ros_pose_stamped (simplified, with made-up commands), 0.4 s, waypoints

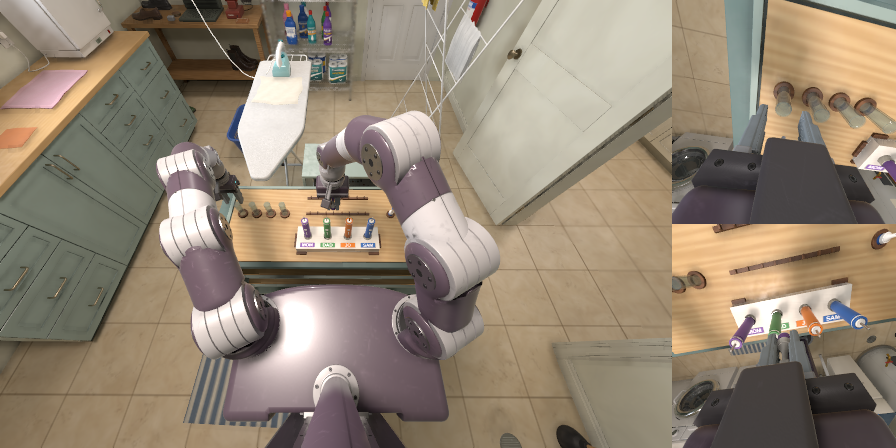R 439 11 234, 0 0 -100, 0 -100 0, 18. L 543 414 120, -1 0 -100, 0 -100 0, 46. Base. Head 0 60. Camera 10 2 858, 49 0 -87, 0 -100 0
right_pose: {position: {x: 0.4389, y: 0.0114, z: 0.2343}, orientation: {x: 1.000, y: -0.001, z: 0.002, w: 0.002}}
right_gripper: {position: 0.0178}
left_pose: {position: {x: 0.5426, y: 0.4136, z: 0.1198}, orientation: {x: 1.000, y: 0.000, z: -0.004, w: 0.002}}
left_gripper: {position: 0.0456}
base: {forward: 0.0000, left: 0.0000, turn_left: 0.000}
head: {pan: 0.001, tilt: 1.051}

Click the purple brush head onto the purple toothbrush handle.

right_pose: {position: {x: 0.4176, y: 0.1012, z: 0.2416}, orientation: {x: 1.000, y: -0.001, z: -0.001, w: -0.002}}
right_gripper: {position: 0.0097}
left_pose: {position: {x: 0.5426, y: 0.4134, z: 0.1199}, orientation: {x: 1.000, y: 0.000, z: -0.004, w: 0.002}}
base: {forward: 0.0001, left: -0.0001, turn_left: 0.000}
